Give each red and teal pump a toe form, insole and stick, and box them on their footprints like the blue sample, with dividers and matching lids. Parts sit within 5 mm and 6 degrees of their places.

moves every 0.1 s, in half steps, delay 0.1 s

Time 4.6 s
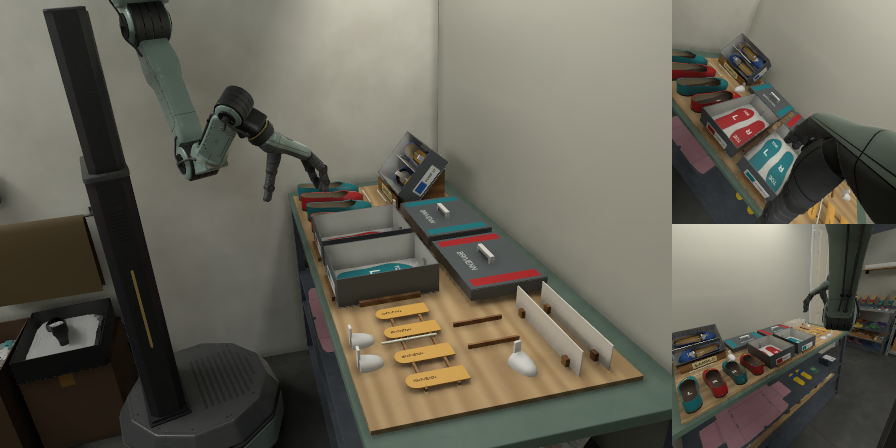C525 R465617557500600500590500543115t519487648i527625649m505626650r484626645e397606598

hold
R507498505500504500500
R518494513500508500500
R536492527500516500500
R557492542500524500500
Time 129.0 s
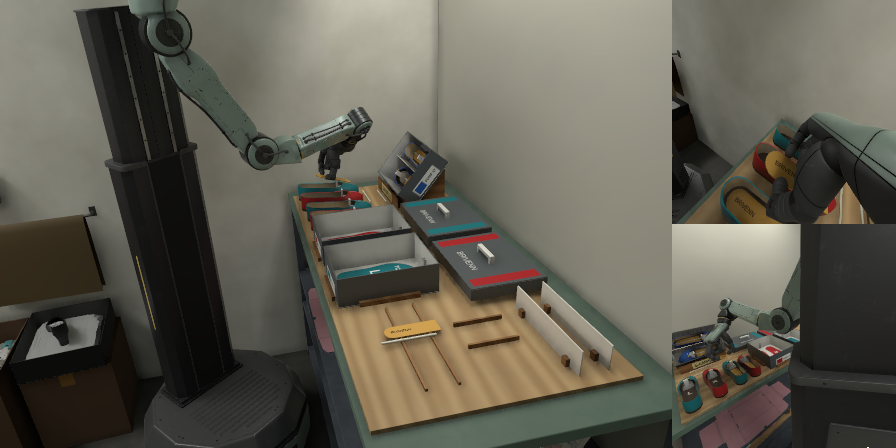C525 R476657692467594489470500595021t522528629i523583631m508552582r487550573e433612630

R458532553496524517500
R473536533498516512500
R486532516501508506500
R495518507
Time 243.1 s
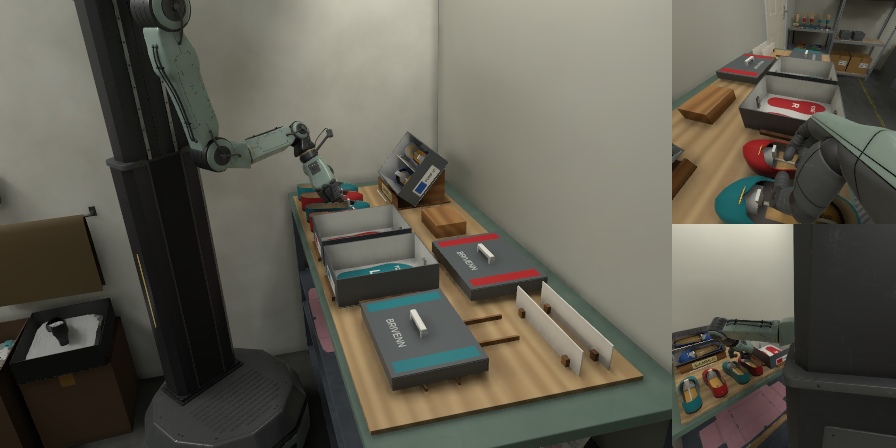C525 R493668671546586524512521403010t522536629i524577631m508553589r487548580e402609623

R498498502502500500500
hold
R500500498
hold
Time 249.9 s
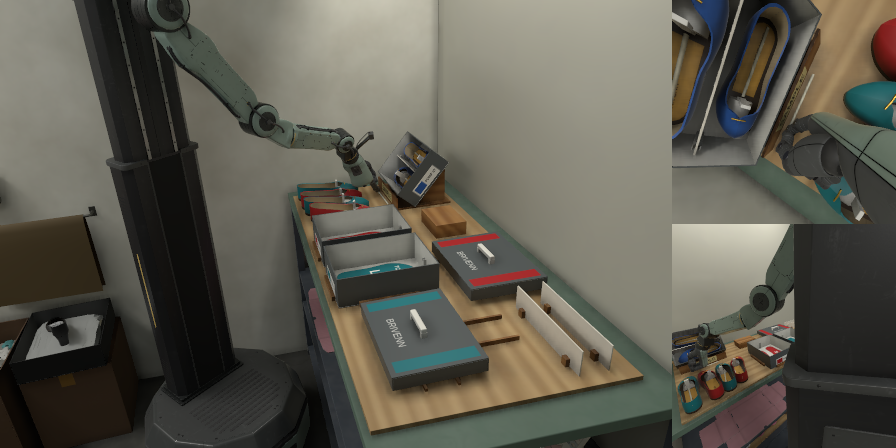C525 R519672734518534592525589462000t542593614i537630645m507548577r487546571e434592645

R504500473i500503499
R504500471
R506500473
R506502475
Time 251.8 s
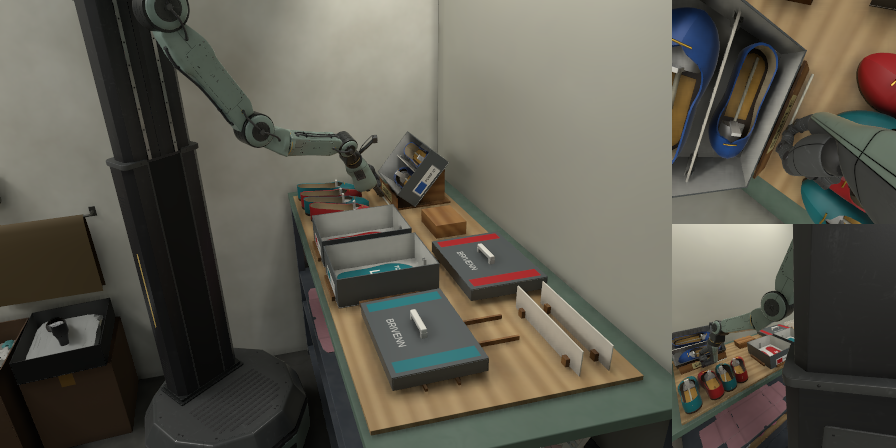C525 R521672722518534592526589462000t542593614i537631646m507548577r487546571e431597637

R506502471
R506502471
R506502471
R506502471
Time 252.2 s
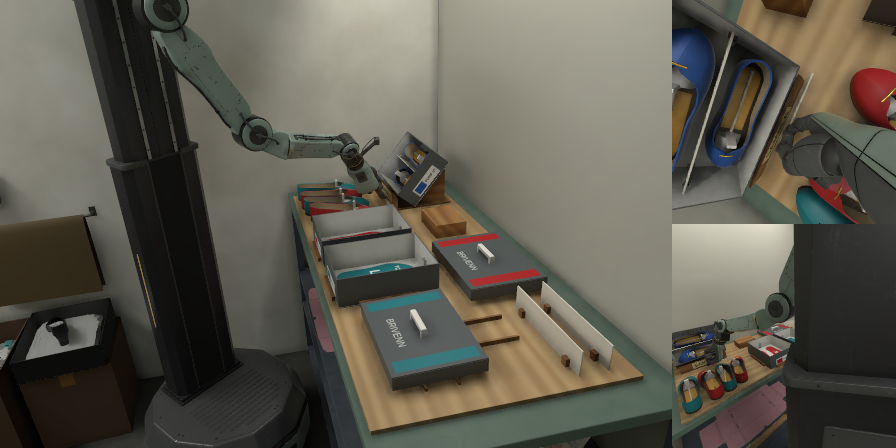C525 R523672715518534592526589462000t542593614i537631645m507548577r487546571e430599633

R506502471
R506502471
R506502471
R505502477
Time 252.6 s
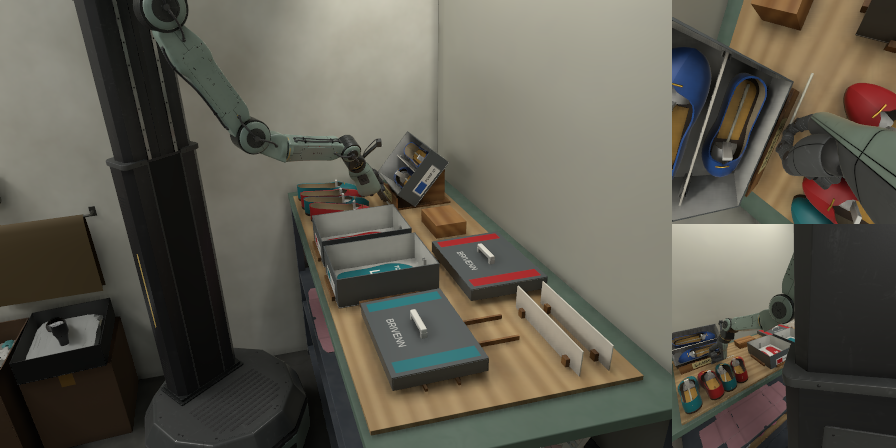C525 R524672709518534592526589462000t542593614i537632645m507548577r487546571e429600630

hold
R500502498i500505499
hold
hold
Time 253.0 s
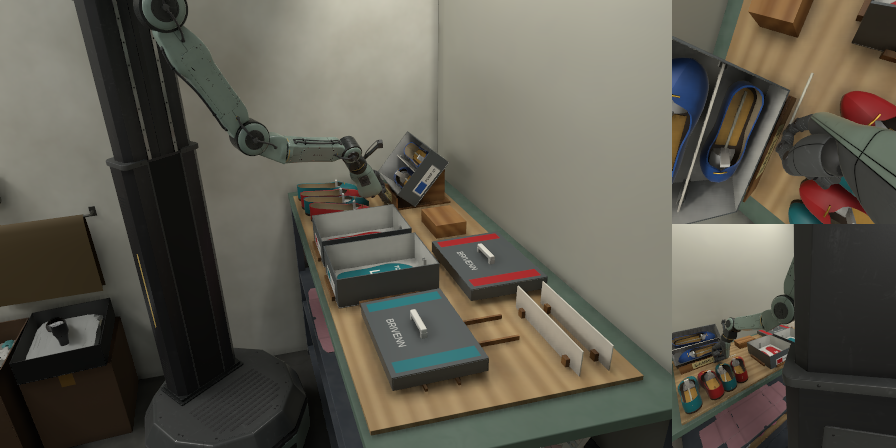C525 R524672707518534592526589462000t542593614i537632645m507548577r487546571e429600629

Ri501506497
Ri500505497
Ri501507497
R502502498i500506498
R503504495
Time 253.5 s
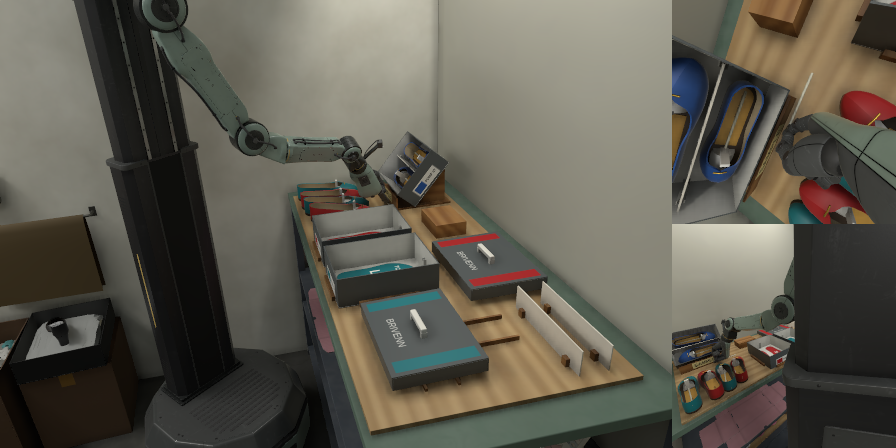C525 R524672707518534592526589462000t542593614i537632645m507548577r487546571e429600629

R506504485
R507502477i501507497
R506502473i501508496
R506502473
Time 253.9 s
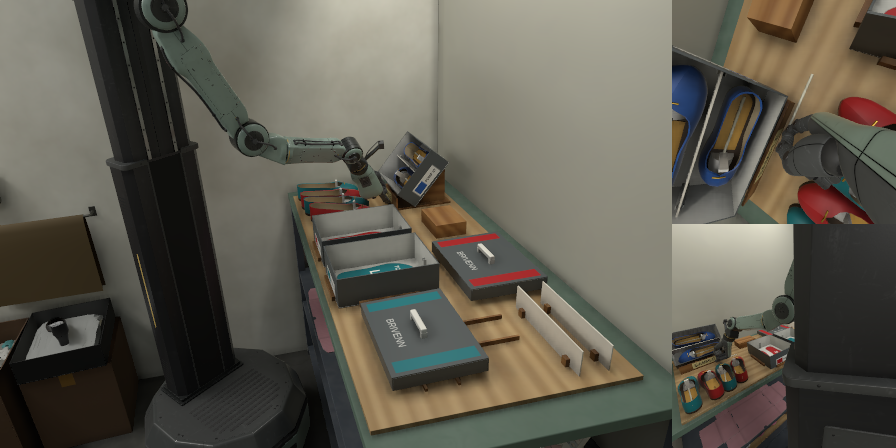C525 R525672704518534592526589462000t542593614i537631646m507548577r487546571e429600628

R504502473
R504504473
R504504473
R505502477
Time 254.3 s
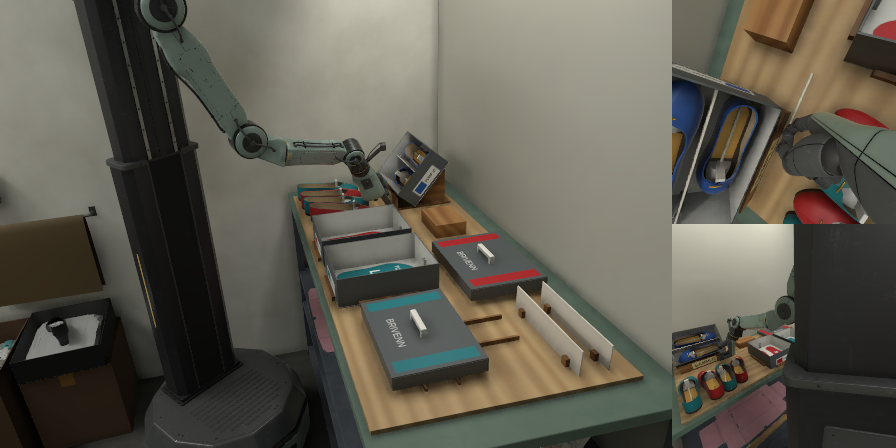C525 R526672698518534592526589462000t542593614i538632645m507548577r487546571e428601625

R502496490i499506498
R500490500
R498490502
Ri500502499
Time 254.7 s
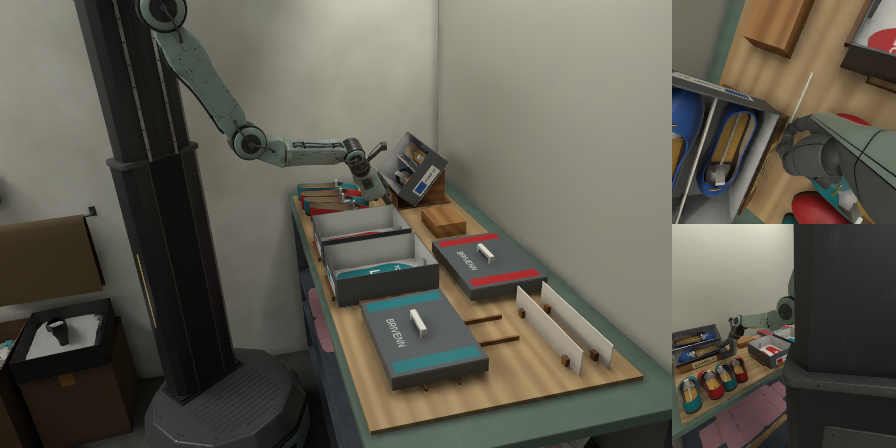C525 R527670696518534592525589462000t542593614i537637643m507548577r487546571e428601625

Ri500496501
Ri500494502
R502498500
R502482500
R500462500
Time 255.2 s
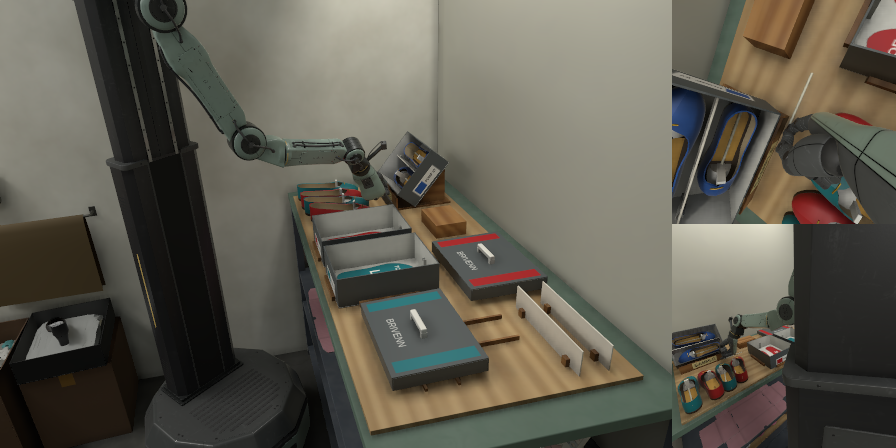C525 R527670696518534592525589462000t542593614i537633645m507548577r487546571e427601625

R498434500
R498414500
R500424500
R500450502
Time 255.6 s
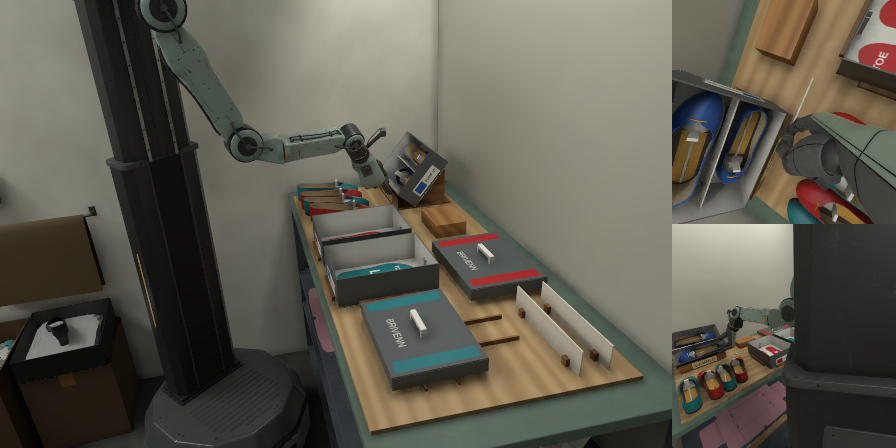C525 R527654696519535592525589461000t542593614i537632645m507548577r487546571e424603623

R500476502
hold
hold
hold
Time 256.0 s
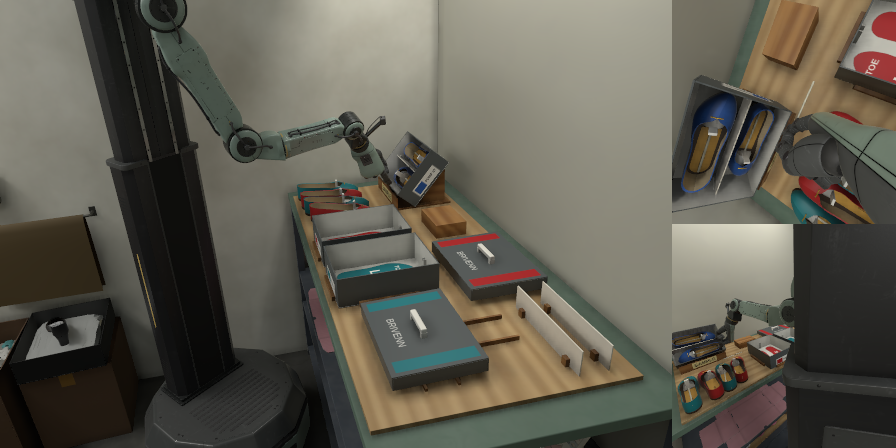C525 R527650696518535592525589462000t542593614i537632645m507548577r487546571e424603623

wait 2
Rt499498503i499499501
Rt498485516i495498502m500501502
Rt492447535i490497502m501502506r500501503
Rt485422533i491497502m501503510r500501505
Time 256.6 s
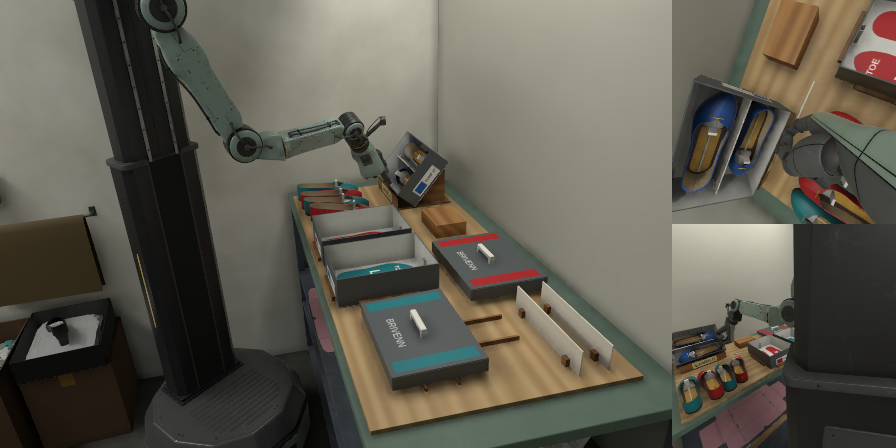C525 R527650696518534592525589462000t541589619i535632646m507548577r487546571e424603623

Rt483417515i490494502m501502508r500502507
Rt487451502i492494502m500502506
Rt493476497i495497501m500502503r500502503
Rt496489497
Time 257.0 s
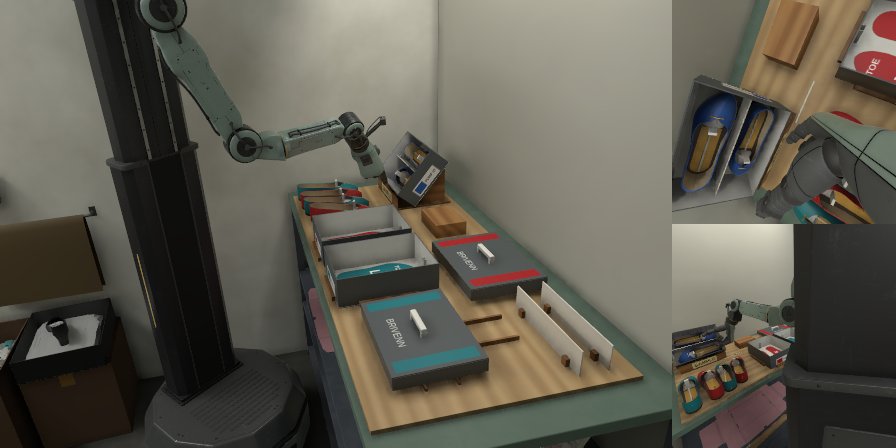C525 R527650696518534592525589462073t522496650i521625648m508552588r487548578e424603623

Rt498492498
R500500500498498500500t499502500i500498501
R498500498494496501500t500508500i500495501
R497498496492494501500t500512501i499492501
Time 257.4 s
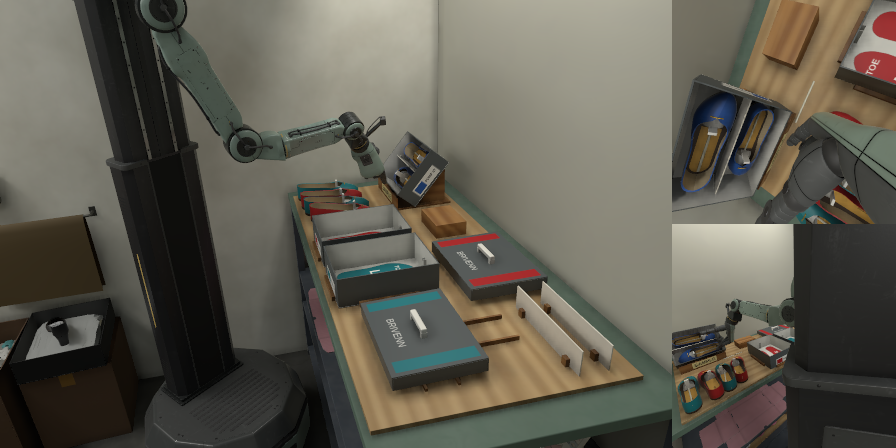C525 R526650696517536592526588461078t519491648i520622649m508553589r487549579e425603624

R495498495490494502500i499491500
R495500493488492502500t500507500i500491500
R493500493484488500500i500490500
R491500493480486501500t500502498i500490500
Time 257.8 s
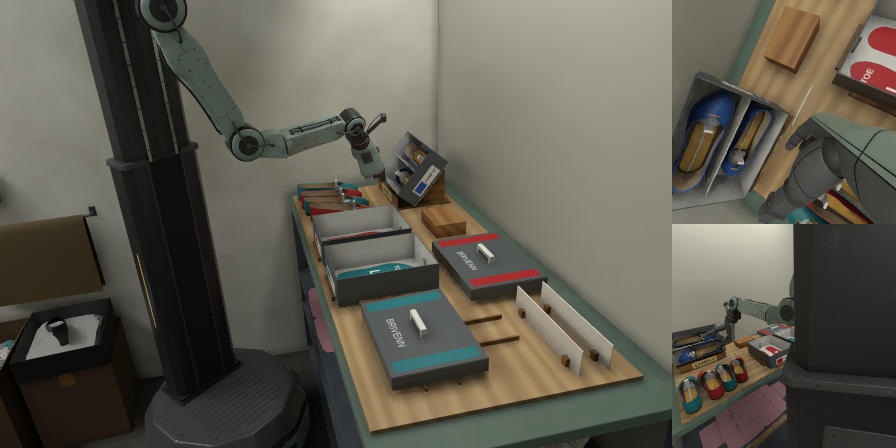C525 R525650695513542590527586456060t520503651i519611650m508553589r487549579e426602624

R491500491480486501500t500505500i500490500
R491500491478484499500t500508500i500490500
R488502490475482498500t500510500i500489500
R488504490473480498500t500511500i500489500
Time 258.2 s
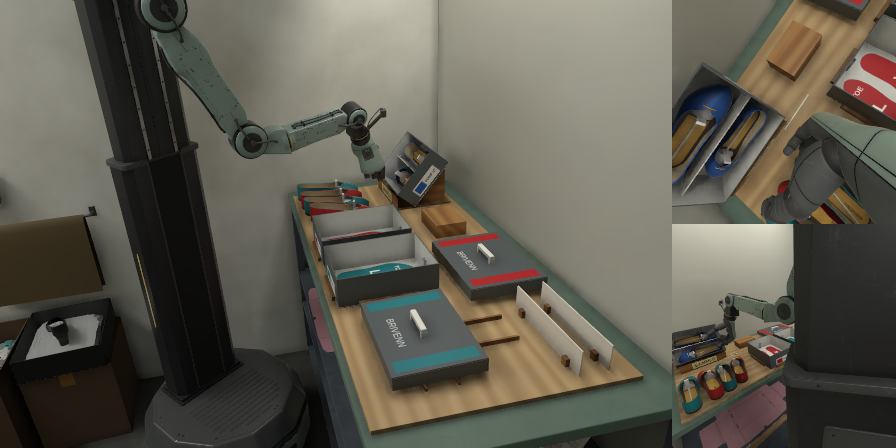C525 R523651693503556583532578447048t520508649i519598650m508553589r487549579e429601626

R486506490473480498500t500511500i500489500
R486506490473480496500t500510500i501489500
R484508490471480492500t500510500i501489500
R484508490471478492500t500510500i501489500
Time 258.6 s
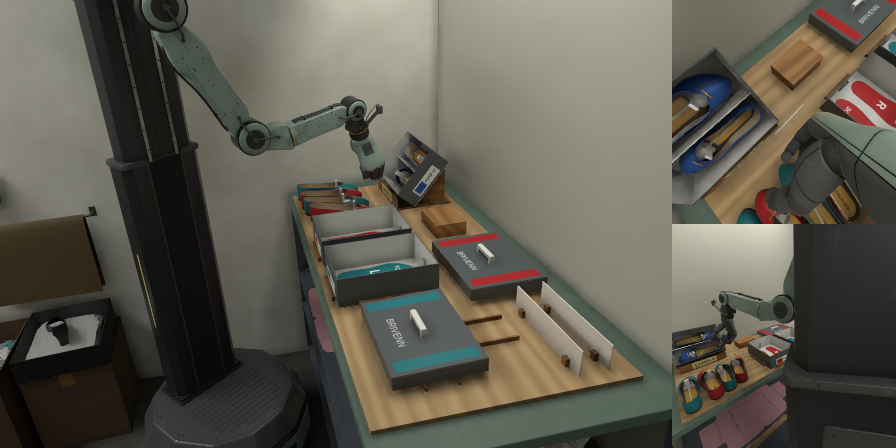C525 R519653689492573568544563436025t519523649i520582650m508553589r487549579e429599630

R484508488471478492500t500510500i501494500
R484508488472480490500t500511500i500496500
R482510491472480488500t500501499i500496499
R480510491472478488500t500501499i500495499m500500497r500500498
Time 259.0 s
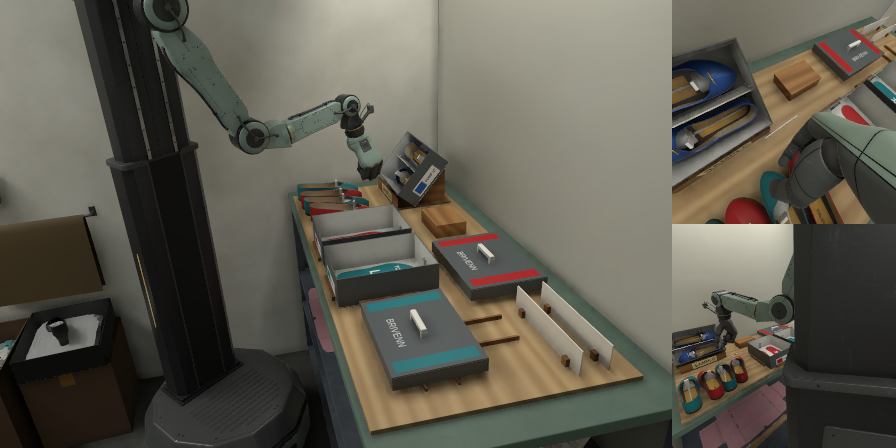C525 R516655687488585551557548433010t520534649i521574650m508553589r487549579e428600632

R482510491474478486500t500502500i500501500m500500501r500500501
R482510489476480486500i500502501m500500501r500500501
R480512489475480484500t500504500
R480512489475480484500i500497499m500500499r500500499
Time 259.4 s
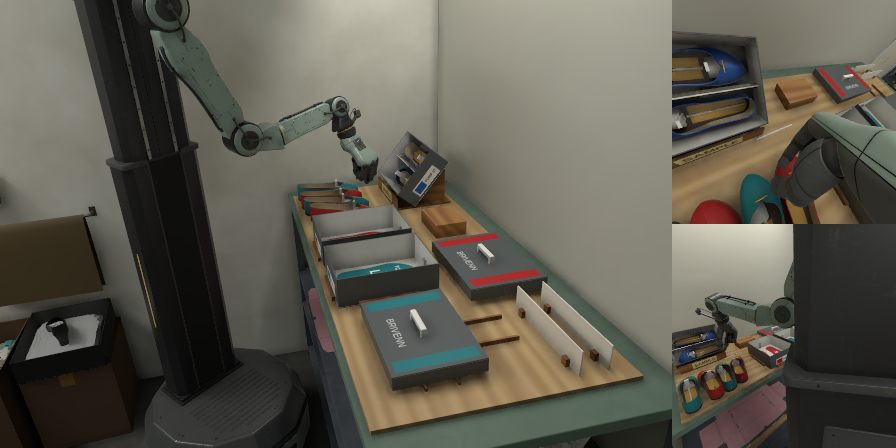C525 R512658683492596528573525436007t520537649i521573650m508553590r487549580e421602633

R480512489477480483500t500502500i500500499m499500500r500499500
R482512491479480481500i500501500m500500501
R480514489479480481500m500500501r500500501
R480516489481482483500
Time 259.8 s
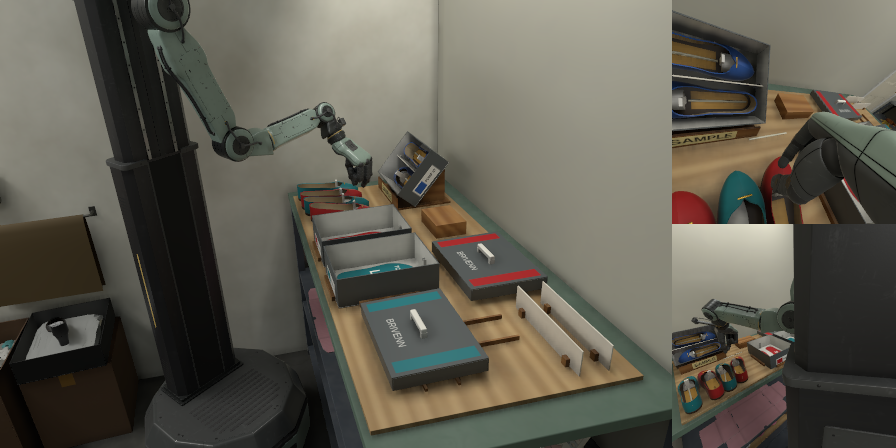C525 R508661680501599512583506445004t520539649i521572650m508553590r487548580e415605631

R482516491483484482500
R485518492485484484500
R487520492487486484500
R489518492490488485500
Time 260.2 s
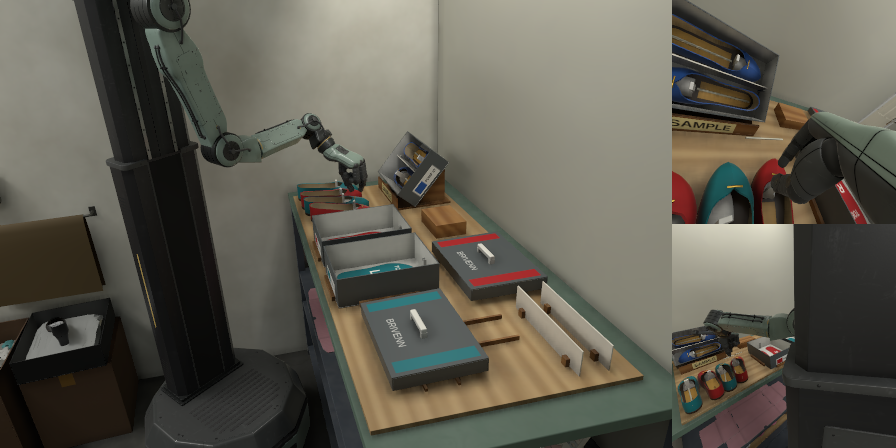C525 R505664678513599499589488457004t520539649i521573650m508553590r487548580e407607627

R491514493493490491500
R493512497495494493500
R493512497495496495500
R495510497497496496500
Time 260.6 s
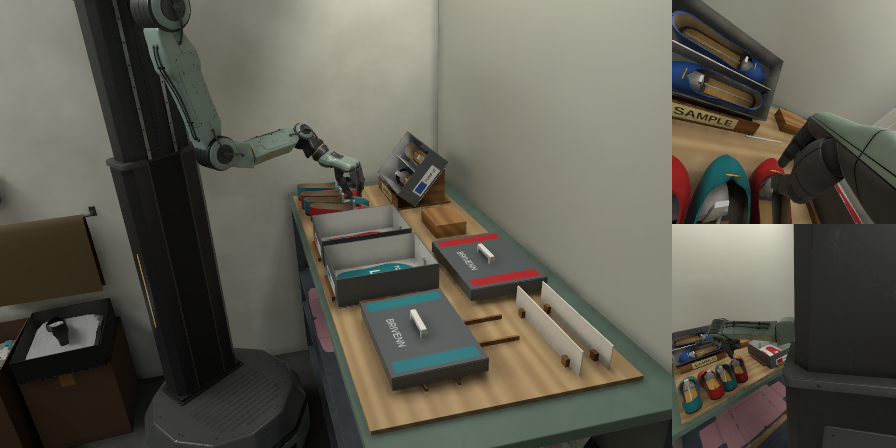C525 R503668676522597494591477465004t520539649i521573650m508553590r487548580e403608624

hold
hold
hold
hold
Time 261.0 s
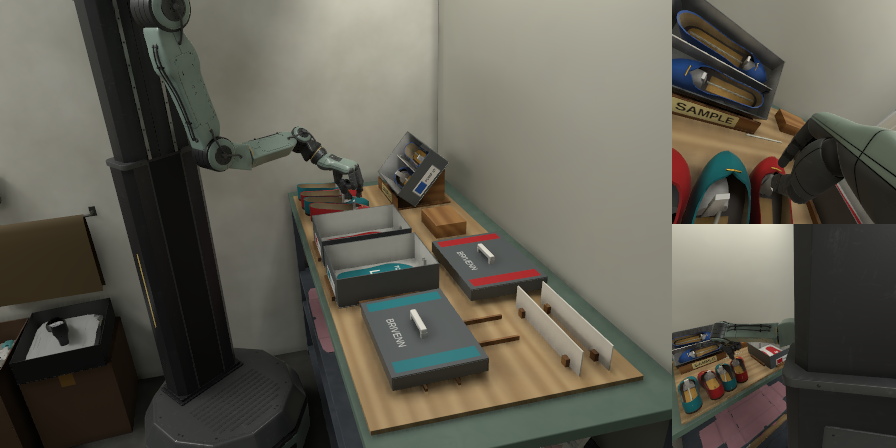C525 R503669676523597493591476466004t520540649i521573650m508553590r487548580e402608623

R500512500
R502524498
R502526498
R500520500
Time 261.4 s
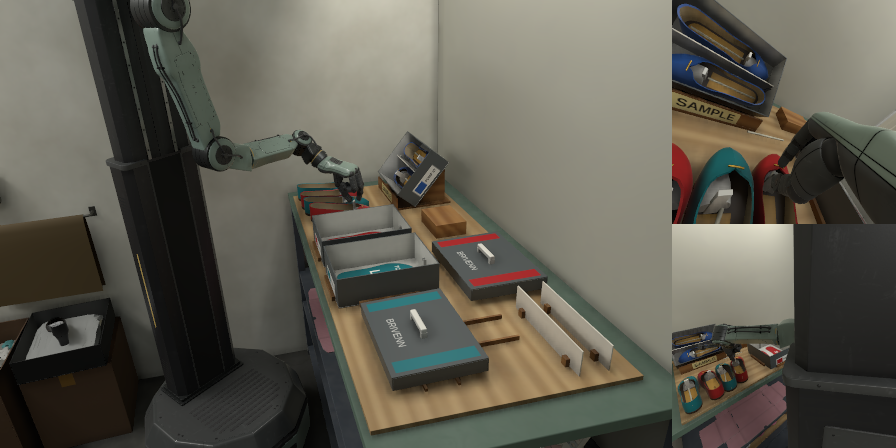C525 R503672675523597493591476466004t520540649i521573650m508553590r487548580e403608624

hold
R500502500
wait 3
Rt500502500i500498500
Rt499505500i500495500
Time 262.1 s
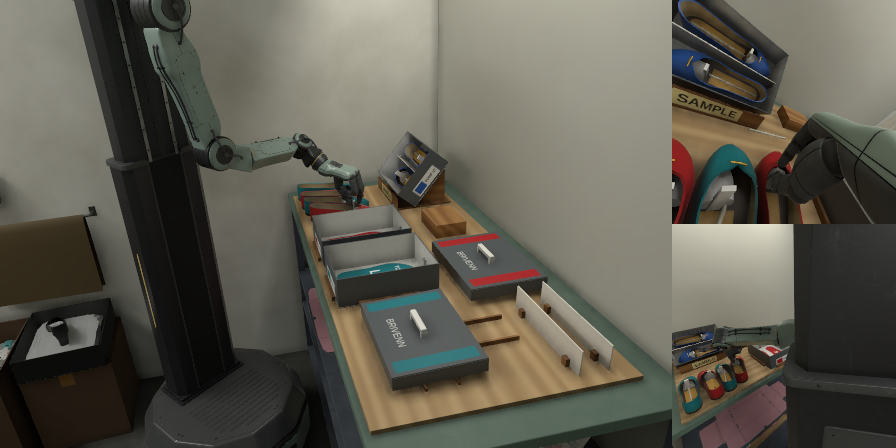C525 R503674675523597493591476466004t520540649i521573650m508553590r487548580e403608624

Ri500495500
Rt500505500i501494500
Rt501504500i501494500
Rt501500500i500497500
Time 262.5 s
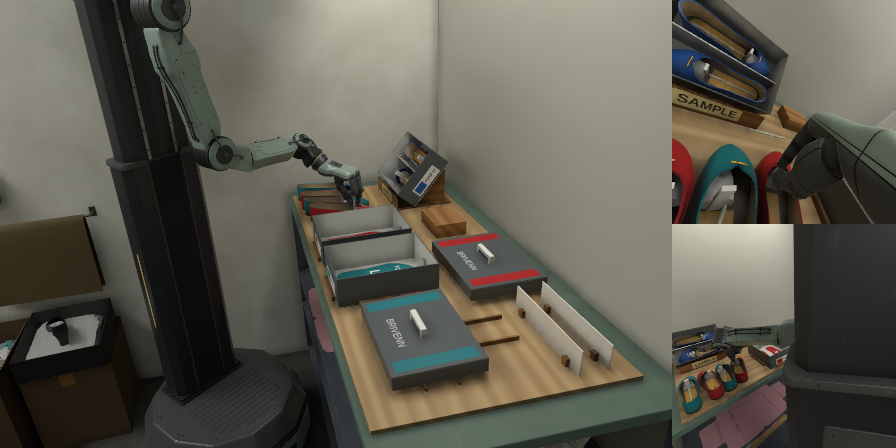C525 R503674675523597493591476466000t519545649i522568651m508553590r487548580e403608624

Rt501504499i501495498m500500498r500500498
Rt501507497i501494497m500499496r500500496
hold
Rt500508498i501493498m500500496r500500496
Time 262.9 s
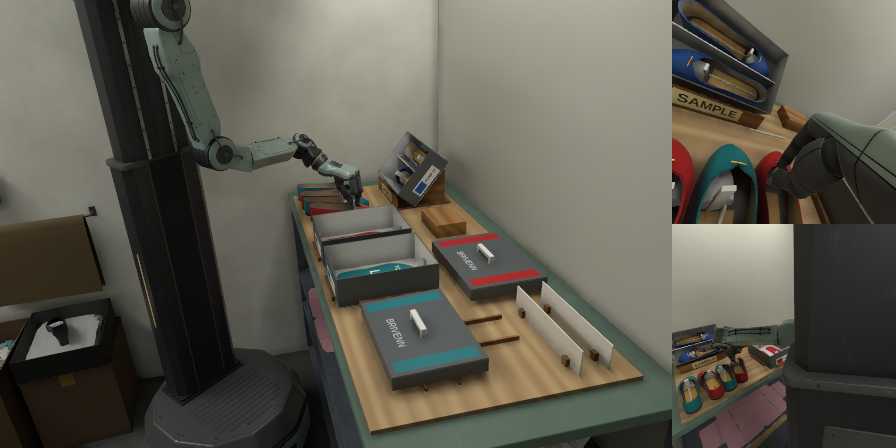C525 R503674675523597493591476466000t520545648i522566650m508552587r487548577e403608624

Rm500500496r500500497
Rm500500496r500500497
Rt501507498m500500496r500500497
R500500500502498500500
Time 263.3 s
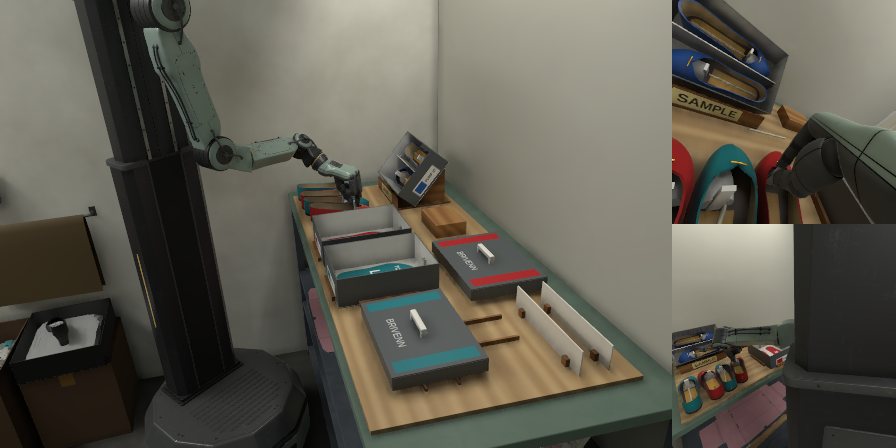C525 R503674675523597493591476466000t519546649i522566650m508552581r487548573e403608624

R500498500m500501497r500501497
R499496496501496504500
R501498496501494506500
R501500496501494508500m500500499r499502499
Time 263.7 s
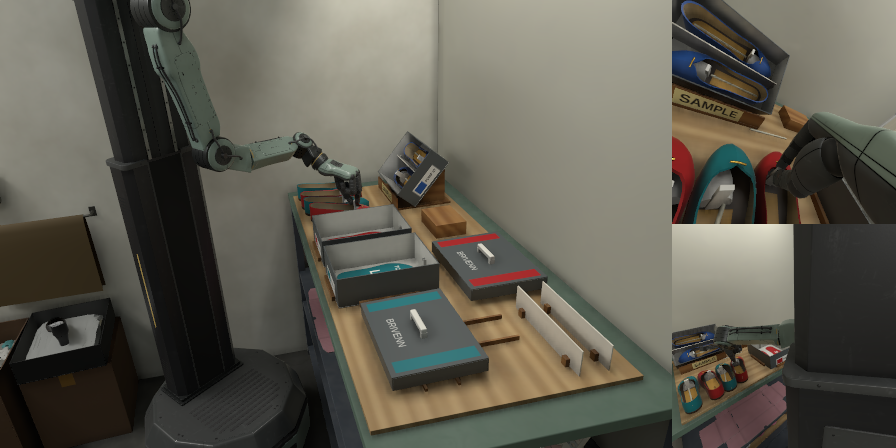C525 R503673675521598495592478469000t519546649i522566651m508553579r487549570e402608623

R501500496501494508500
R501498496501492506500
R499498496501492506500
R499500496501494508500
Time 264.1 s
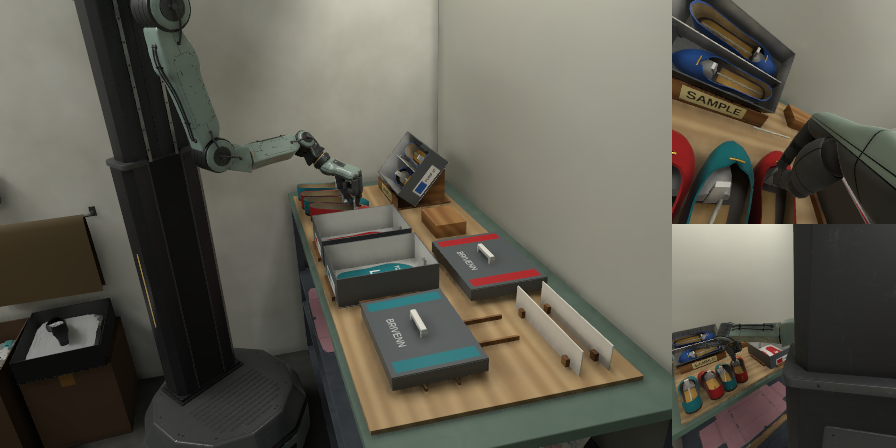C525 R503674674516599497595484474000t519546649i522566650m508553578r486551569e402609621

R501500496501494508500
R501498496501494508500
R501500496501494508500
R501500496503494508500
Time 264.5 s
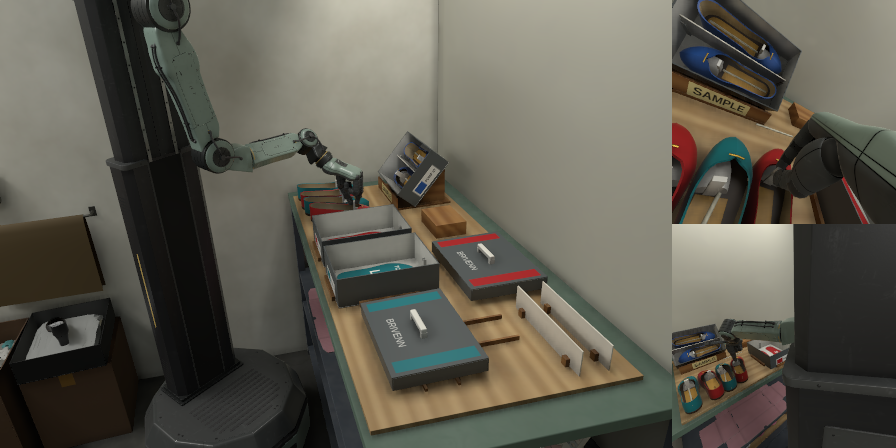C525 R503674673510600498597490478000t519546649i522566650m508553578r486551569e402609621

R501498496503494506500
R501498496501494506500
R501500496501492508500
R501500496501492508500
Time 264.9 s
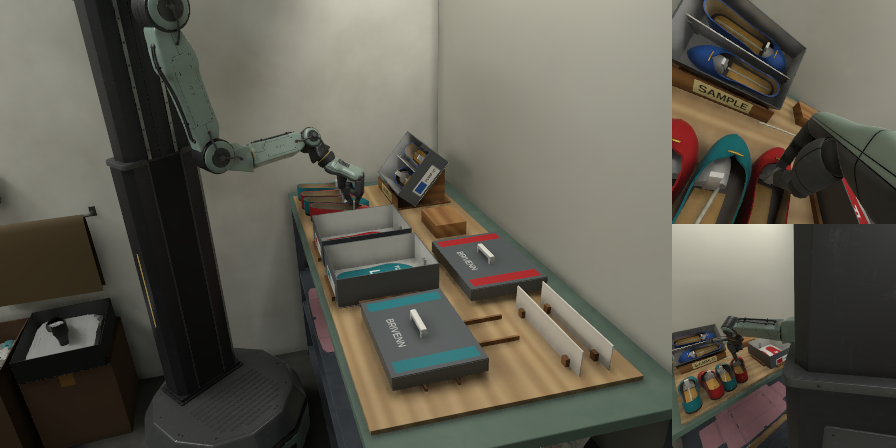C525 R503673673505600500598495483000t519546649i522566650m508553578r486551569e403609620

R501502496501494506500
R501504496501496504500
hold
R500500500500500502500
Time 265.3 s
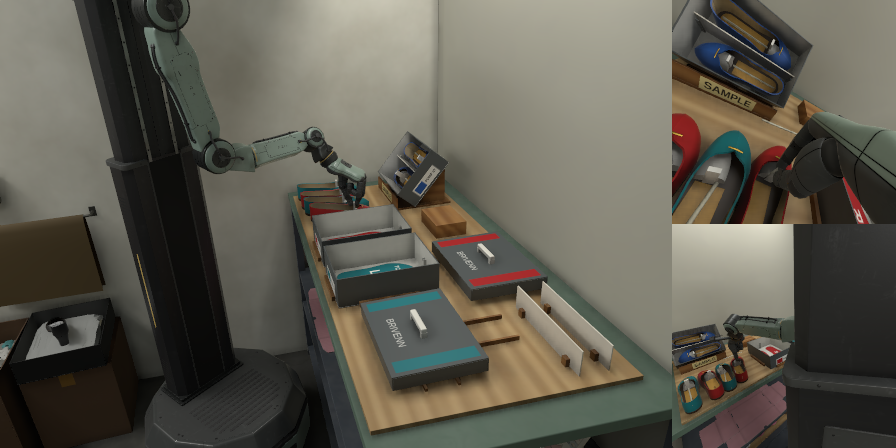C525 R503674672501600500599499487000t519545649i522566650m508553578r486551569e403609620

hold
R500500500
hold
hold
hold
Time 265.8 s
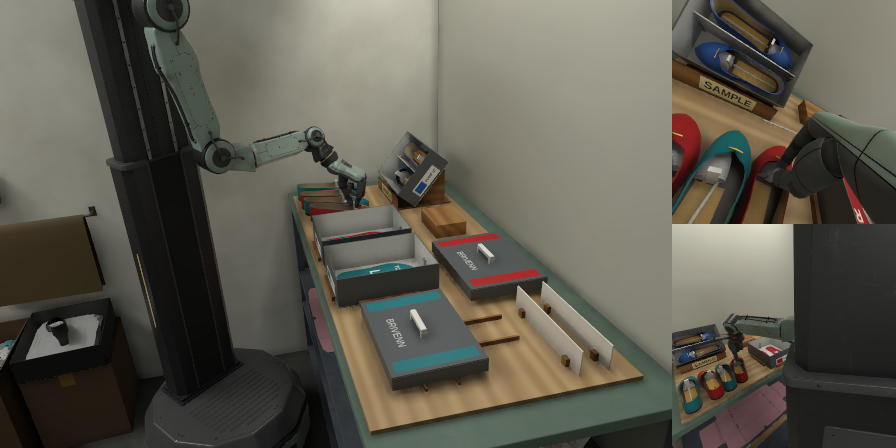C525 R503674672501600501599500487000t519545649i522566650m508553578r486551569e403609620

R498500498
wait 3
Rt501504499i501497499
Rt499500500i500499500
Rt500499500i500501500
hold
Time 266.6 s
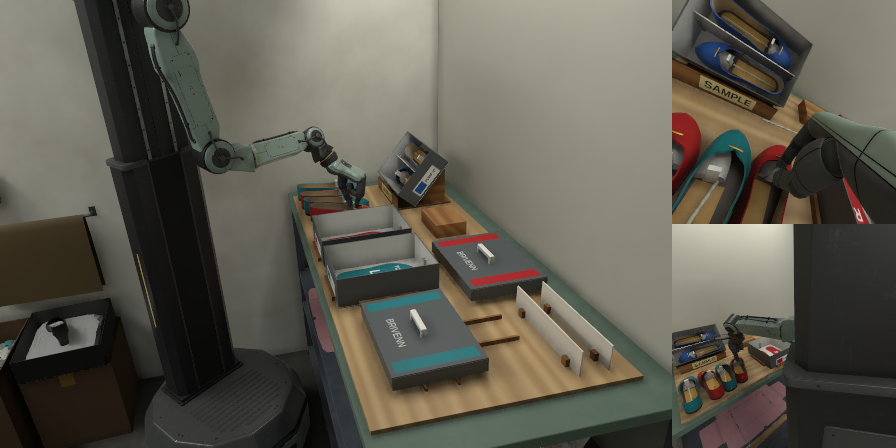C525 R503674672501600500599500487000t519544649i522566651m508553578r486551569e403609620

Rt501499500i500501500
Rt500499500i499502500
Rt500495500i499506500m500500501
Rm500501504r500498505
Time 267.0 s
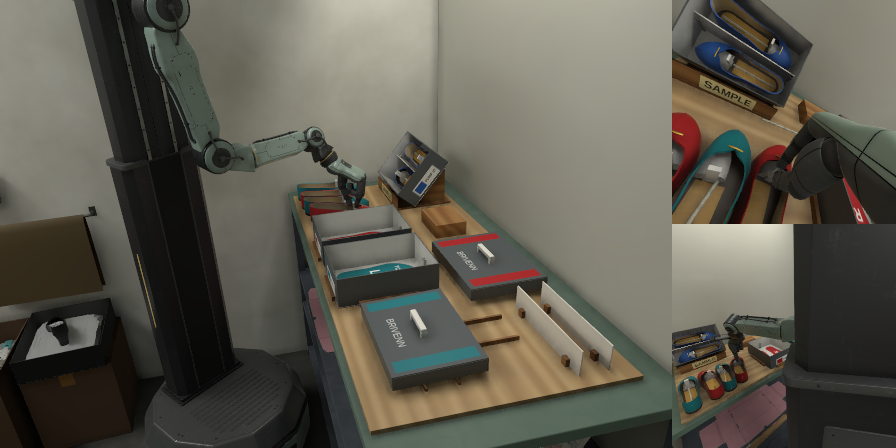C525 R503674672500600500599500487000t519542649i522568651m508553578r486551569e403609620

Rt501498500m500500505r501498508
Rm500501505r501498508
Rm500500503
Rm500500503r500500503
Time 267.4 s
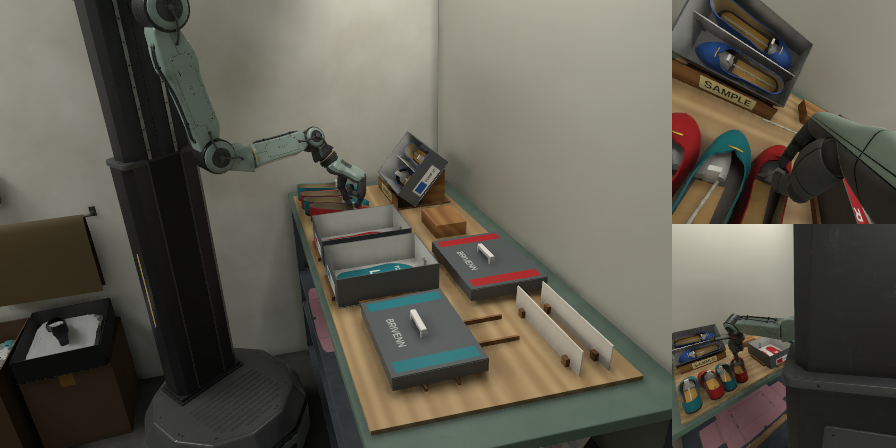C525 R503674672500600500599500487005t520539649i521573651m508554584r487549577e403609620

R500492502m500500503
R499474504r500500501
R493464519500496500500m500500502
R482464539500494500500
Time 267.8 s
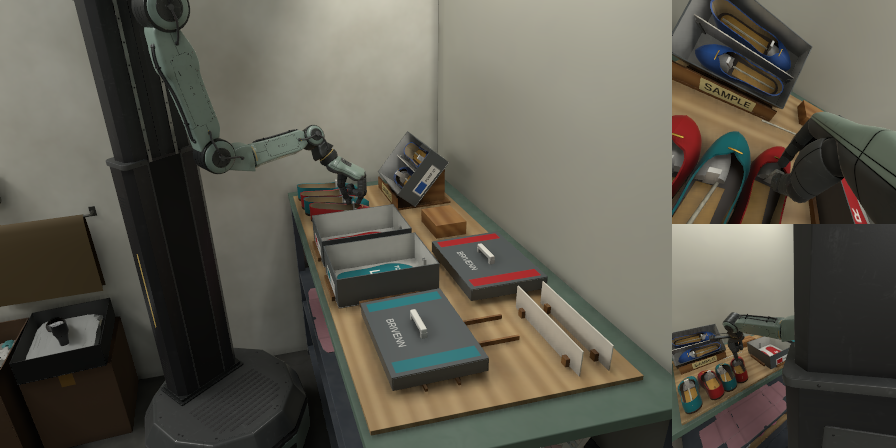C525 R503671672501600501599499487005t520540649i521573651m508554587r487549579e403609620

R474476565500490500500m500499502
R465494586500486500500
R466512582498486500500
R477518558500490500500
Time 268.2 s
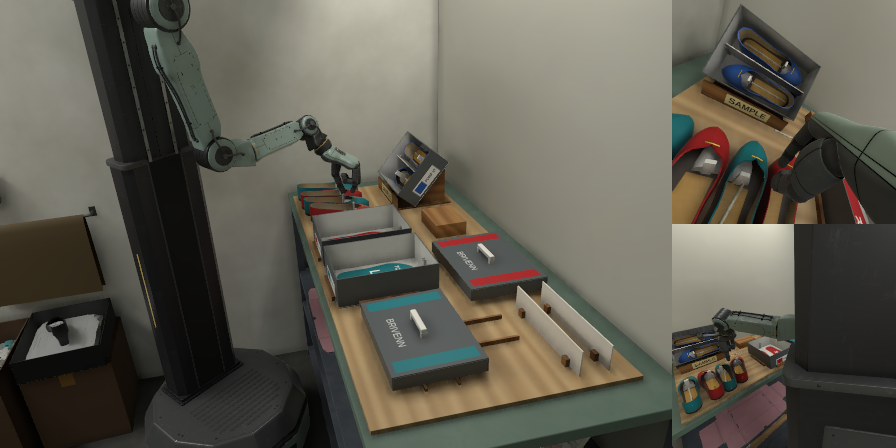C525 R497667685501600500600499494004t520540649i521573651m508553589r487549580e404608623

R488516530
R496508511
hold
hold
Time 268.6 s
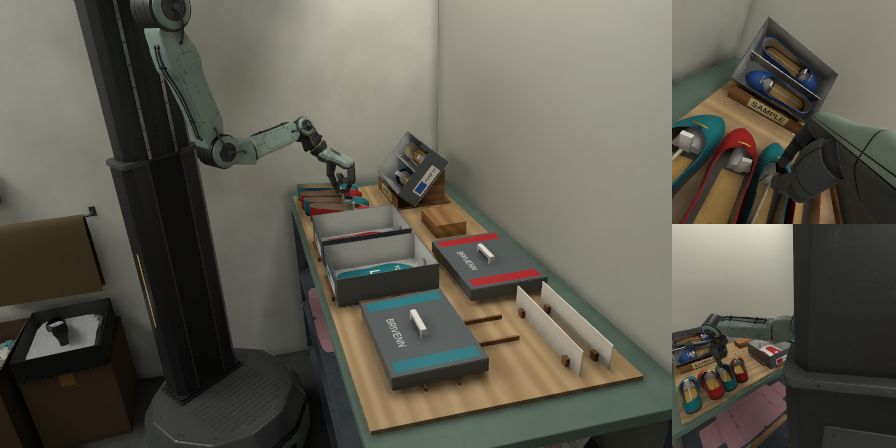C525 R494670694501600500600499498004t520540649i521573651m508553589r487549580e405608626

hold
R500510500
R502520500
R502520500
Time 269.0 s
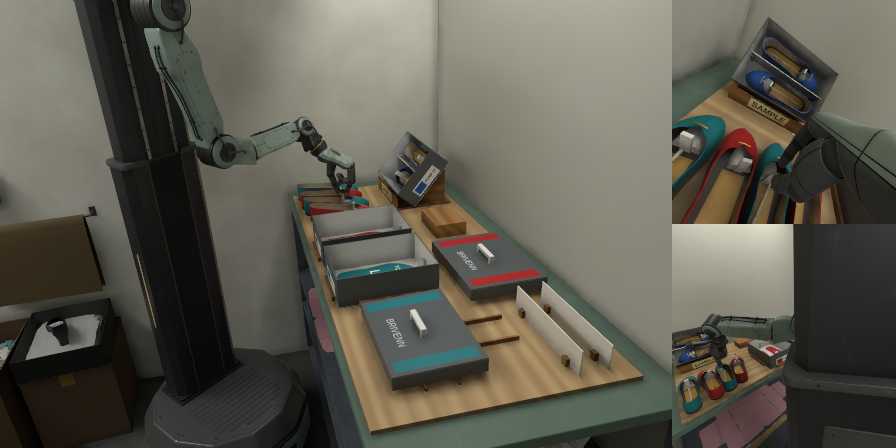C525 R494670694501600500600499498004t520540649i521573651m508553589r487549580e405608626

R500516500
R500510500
R500504500
hold
